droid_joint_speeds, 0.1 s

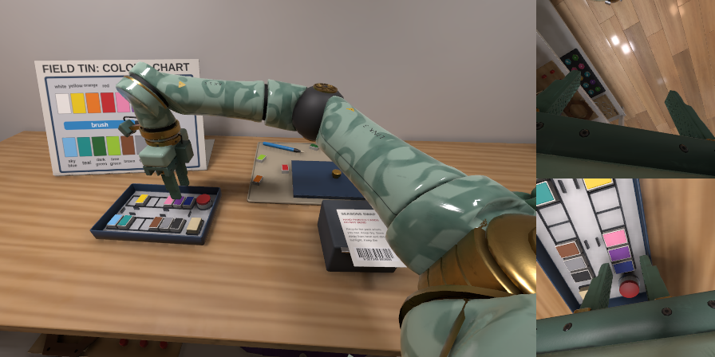R joints 114 33 -88 80 -127 118 -32, 629 -199 51, 0 -1 -100, 63 -78 1, 37. L joints 149 82 -102 144 163 -128 110, 338 308 105, -2 0 -100, 0 100 0, 110. Torso joints 146. Base. Head -46 37. Camera 221 -62 368, 55 -57 -61, -72 -69 0

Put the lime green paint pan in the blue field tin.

[0.03, 0.53, -0.01, 0.35, 0.00, 0.01, 0.05, 0.67, 0.00, 0.01, 0.00, 0.00, 0.00, -0.01, -0.01, 0.00, 0.000, 0.000, 0.000, 0.00, 0.00, 0.00]
